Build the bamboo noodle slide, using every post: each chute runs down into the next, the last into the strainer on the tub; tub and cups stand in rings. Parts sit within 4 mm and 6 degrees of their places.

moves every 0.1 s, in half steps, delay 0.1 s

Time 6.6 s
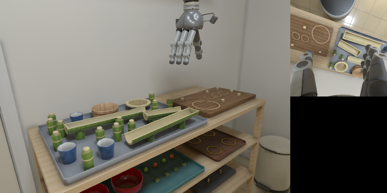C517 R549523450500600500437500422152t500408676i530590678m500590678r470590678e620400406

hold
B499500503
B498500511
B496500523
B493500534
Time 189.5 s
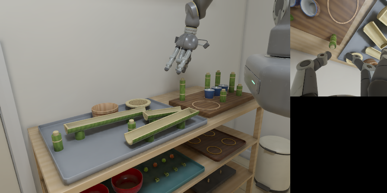C517 R546540488480598507450496414043t500465676i530625657m500532678r470621660e597415413

R438494413
R437498412498504501500
R437500409
R438500411498502501500
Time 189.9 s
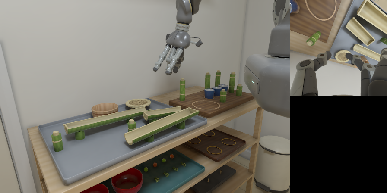C517 R532539468480598507448496415043t500465676i530625657m500532678r470621660e590407403

R438500413499502498500
R437500412499502498500
R437500412498502501500
R440500412498502501500
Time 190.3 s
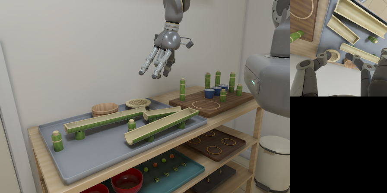C517 R518540449480598508446495416043t500465676i530625657m500532678r470621660e582403394

R440500412498504501500
R437500412
R437498412500502500500
R440500412
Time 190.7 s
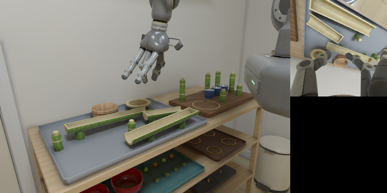C517 R506540432480598508444495417043t500465676i530625657m500532678r470621660e577400388

R438506413498502501500
R441516416
R454540434498502501500
R468564454
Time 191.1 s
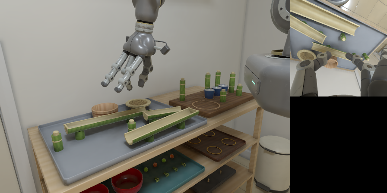C517 R492544411480598508442495419043t500465676i530625657m500532678r470621660e565401383

R482578476
R493582492500500500500
R500574497
R503558500
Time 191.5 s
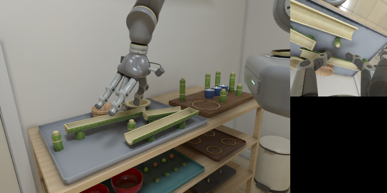C517 R489561408480598508442495419043t500465676i530625657m500532678r470621660e551408388

R501532502
hold
hold
hold
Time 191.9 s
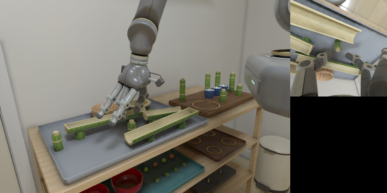C517 R489565408480598508442495419043t500465676i530625657m500532678r470621660e547410389

R501524502
R501548502
R500554500
R500546500
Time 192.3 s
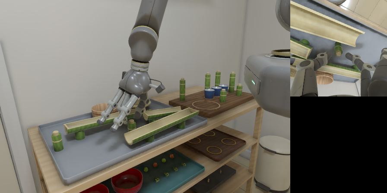C517 R489574408480598508442495419043t500465676i530625657m500532678r470621660e540415390

R502526499
hold
hold
Rt500504500m500496500r500503497
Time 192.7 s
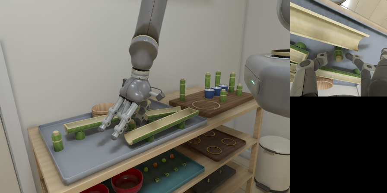C517 R489577408480598508442495419043t500465676i530625657m500532678r470621660e537417390

Rt500512500m500489500
Rm500489500
Rt500503499i500499501m500496499r500503497
Rt500506498i500494505m500490497r500501499
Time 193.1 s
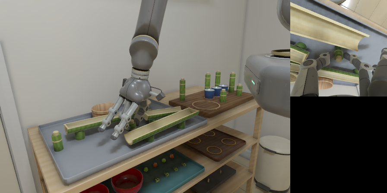C517 R489577408480598508442495419027t500474676i530624657m500524678r470620661e537417389

Rt500510497i500493506m500484494r500497503
Rt500510497i500492506m500484495r500494505
Rt500511497i500492506m500484495r500493505
Ri500492506r500493505
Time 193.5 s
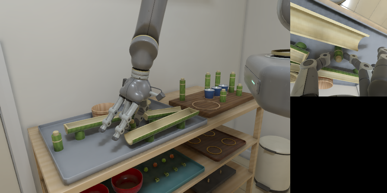C517 R489577408480598508442495419024t500474675i530615664m500522677r470614666e537417389

Ri500492505r500495504
Ri500492505m500484494r500494504
R500496500i500492505r500496502
R500470500i500492505r500499500
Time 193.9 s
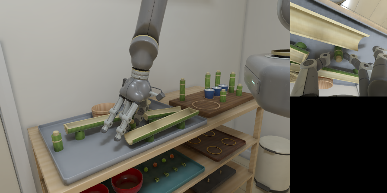C517 R489577408480598508442495419024t500475675i530605671m500522678r470604673e537417389

R500442500i500492504
R502416499
R501402502i500496502
R504396505i500496501
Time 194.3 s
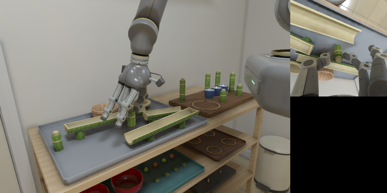C517 R489559408480598508442495419024t500475675i530597675m500522677r470602674e552407387

R509398511
R522406526
R538418544
R552442560497502500500
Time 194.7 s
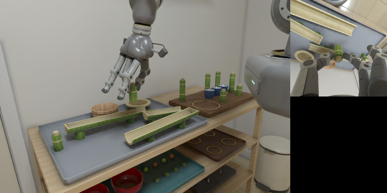C517 R494538414480598509442495419024t500475675i530594676m500522677r470602674e570399380

R562466571
R568484579499502498500
R571496582
R569500580500502500500
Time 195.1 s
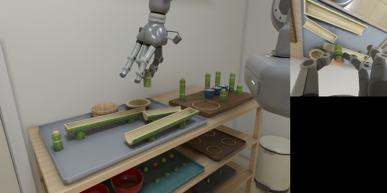C517 R509534431480598508441494419024t500475675i530594676m500522677r470602674e579398381

R569500580500504500500
R571500579
R570500577502502499500
R568500579502502499500
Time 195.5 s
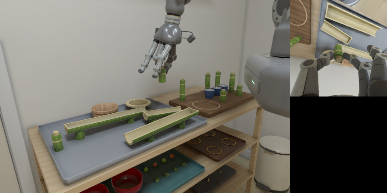C517 R524534448480598508440494420024t500475675i530594676m500522677r470602674e585399387

R568500579502504499500
R569500580
R569500580
R568500579500502500500
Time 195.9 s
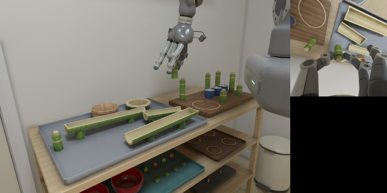C517 R538534464480598509438495421024t500475675i530594676m500522677r470602674e590401392

R570500577
R570500577502502499500
R569500580502504499500
R569500580
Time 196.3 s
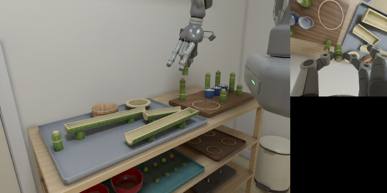C517 R555534484481598509437494423024t500475675i530594676m500522677r470602674e598408403

R568500579
R570500577502502499500
R568498579
R568498579503504500500
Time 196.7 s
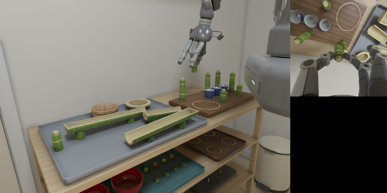C517 R571534502481598509436495423024t500475675i530594676m500522677r470602674e604416413

R569500580
R569502580
R567504577500502500500
R562508571
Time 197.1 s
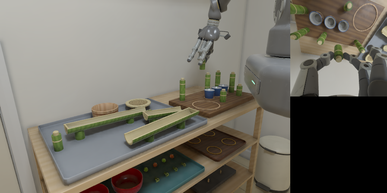C517 R586534519481598509435494424024t500475675i530594676m500522677r470602674e610427423

R552514560502502499500
R538524544
R524528527
R512518514
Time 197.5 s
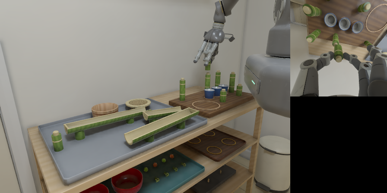C517 R595539530481598509434494425024t500475675i530594676m500522677r470602674e612437430

hold
hold
hold
R500500500
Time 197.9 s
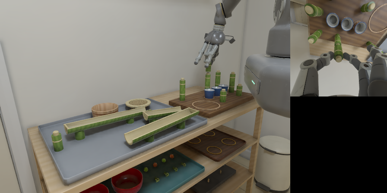C517 R595540530481598510434495425024t500475675i530594676m500522677r470602674e612438430

R500504500
R499508498500502500500
R499508498
R500508500
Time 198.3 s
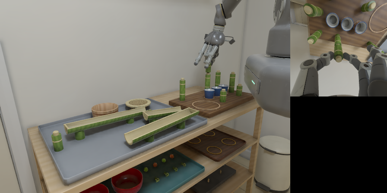C517 R595541530481598510433495426024t500475675i530594676m500522677r470602674e612438431

R500508500
R500510500
R499510498
R500508500
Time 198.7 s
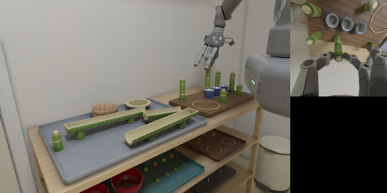C517 R595543530481598510433495426024t500475675i530594676m500522677r470602674e612439431

R500508500
R500508500
hold
hold
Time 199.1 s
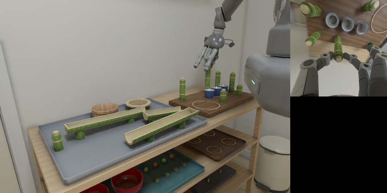C517 R595544530481598510433495425024t500475675i530594676m500522677r470602674e612440431

Rt500508497m500488496r500505497
Rt500503499m500496499r500502499
Rt500499500m500501500r500501500
Rt500498500m500502500r500499500
Rt500496500m500503500
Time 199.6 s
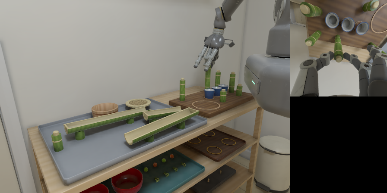C517 R595544530481598510433495426028t500473675i530594676m500524678r470602674e612440431

Rt500495500m500503500r500497502
Rt500494500i500513493m500505500r500509494
Rt500496500i500522488m500505500r500515490
Rr500515489
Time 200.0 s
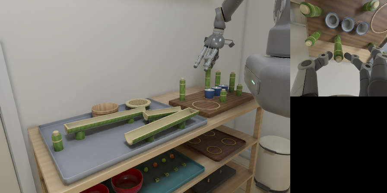C517 R595545530481598510433495426038t500468675i530606670m500529678r470607671e612440432

Ri500513492r500511492
Ri500511492r500505496
Rr500505496
Ri500505496r500505496
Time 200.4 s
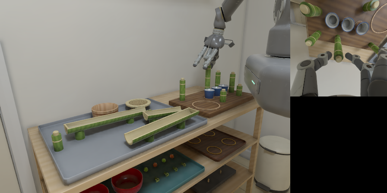C517 R595545530481598510433495426040t500467676i530622659m500531678r470616665e612440432

Ri500502498r500505496
Rr500505496
R500496500i500501498r500505495
R499472498i500503497
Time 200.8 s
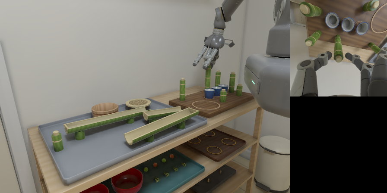C517 R595544530481598510433495426040t500467676i530622660m500531678r470621660e612440431

R496442495t500498500i500505496m500502500r500505496
R483422483500502500500
R464420468500504500500i500502498r500504496
R442446452500506500500r500501499
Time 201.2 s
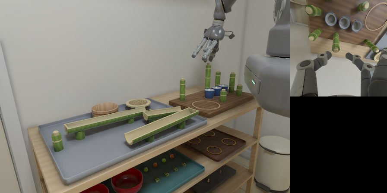C517 R591529527481598511432495427044t500465676i530625657m500533678r470625657e610430425

R425474438500508500500
R418492433498510501500e473448457
R417498432498510501500e473454460
R420500432497510500500e467458459
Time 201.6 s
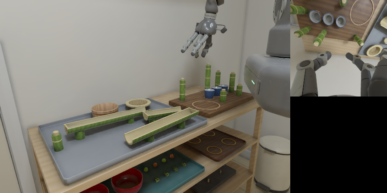C517 R576526514482598512428495431044t500465676i530625657m500533678r470625657e605420417

R420498432499510498500
R417498432500510500500
R419500430498510501500
R420500432498510501500
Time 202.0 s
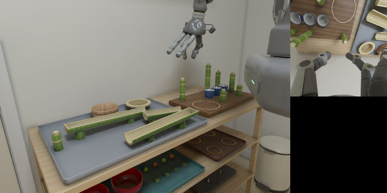C517 R556526497483598514422495438044t500465676i530625657m500533678r470625657e595409406

R420500432498510501500
R419500430500508500500
R419500430500508500500
R418498433498510501500
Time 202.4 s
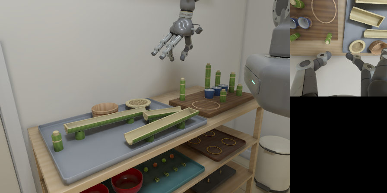C517 R538526482484598515417495444044t500465676i530625657m500533678r470625657e587404398

R418498433498510501500
R419500430499510498500
R417500432500510500500
R418500433498508501500
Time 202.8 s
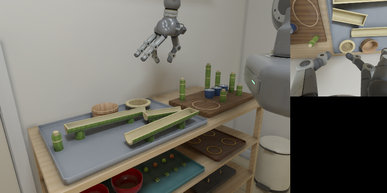C517 R520526467486598516413495451044t500465676i530625657m500533678r470625657e578401391

R420500432498508501500
R420500432500510500500
R417500432500510500500
R417498432500510500500
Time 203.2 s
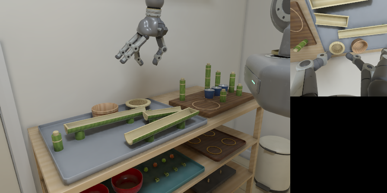C517 R502526451487598517409495458044t500465676i530625657m500533678r470625657e571401386

R420500432500510500500
R420500432498510501500
R417500432498508501500
R418500433500508500500
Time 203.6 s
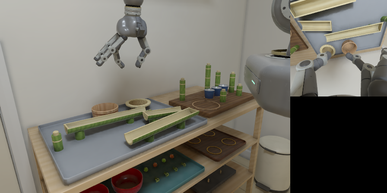C517 R483526436488598518406495465044t500465676i530625657m500533678r470625657e562402383

R420500432500510500500
R419500430501510502500e456514495
R417500432501510502500e456518495
R418500433498510501500e450520491
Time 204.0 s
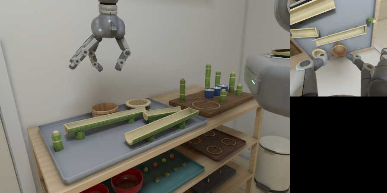C517 R465526421490598519404495473044t500465676i530625657m500533678r470625657e552405381

R418500433498508501500e447522488
R419500430500508500500
R419500430500510500500
R418500433501510502500
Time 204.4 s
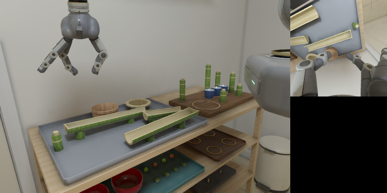C517 R447526406492598519402495481044t500465676i530625657m500533678r470625657e539411378

R420504435501508502500
R427518437500508503500
R435538443500508503500
R456560464
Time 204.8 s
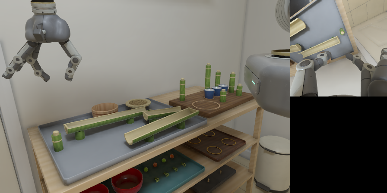C517 R431530392492598520401495488044t500465676i530625657m500533678r470625657e525420373

R476576481500502500500
R492584494
R499586498
R501586502
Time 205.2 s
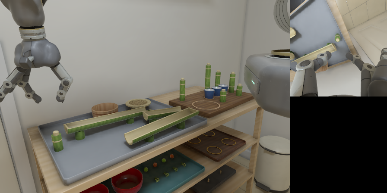C517 R427548389493598520401496489044t500465676i530625657m500533678r470625657e516429373

R501584502
R501572502
R501554502e485526510
R503530500
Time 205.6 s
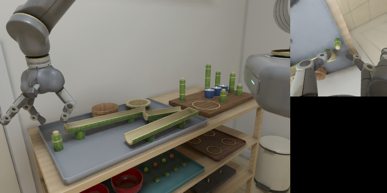C517 R427564389493598520401495489044t500465676i530625657m500533678r470625657e511437375

hold
hold
hold
R500524500
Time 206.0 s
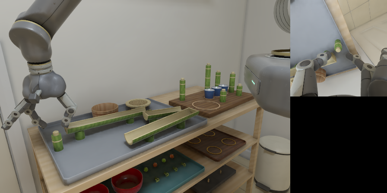C517 R428565389493598520401495489044t500465676i530625657m500533678r470625657e511437375

R500548500
R500556500
R500546500
R500526500
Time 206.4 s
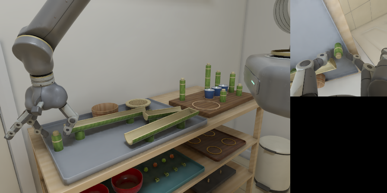C517 R428576389493598520401495489044t500465676i530625657m500533678r470625657e507443375

hold
hold
Rt500504500m500496500
Rt500511500m500488500
Rt500511500
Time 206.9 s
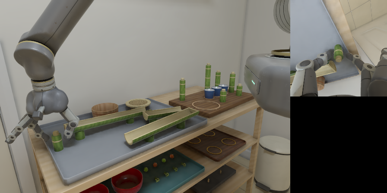C517 R428577389493598520401495489040t500467676i530625657m500531678r470625657e507444375

Rt500502500m500497499r500499501
Rt500505498i500495504m500492497r500495504
Rt500509497i500493506m500485495r500493506
Rt500511497i500492506m500484495r500492506
